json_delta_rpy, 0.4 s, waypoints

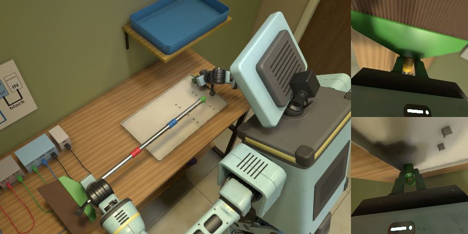R 673 -240 33, 70 -10 -70, 13 99 -1, 26. L 489 586 163, 54 -4 -84, 84 1 54, 26. Base. Camera -15 726 1285, 38 -45 -81, -71 -71 6

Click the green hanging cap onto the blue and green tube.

{"right": {"position": {"x": -2.7, "y": 0.9, "z": 37.2}, "rotation": {"roll": 1.3, "pitch": 0.2, "yaw": -0.2}, "grip": 0.00}, "left": {"position": {"x": -0.3, "y": -0.4, "z": 1.7}, "rotation": {"roll": -0.7, "pitch": -0.1, "yaw": 0.0}, "grip": 0.00}, "base": {"forward": 0.0, "left": 0.1, "turn_left": 0.0}}
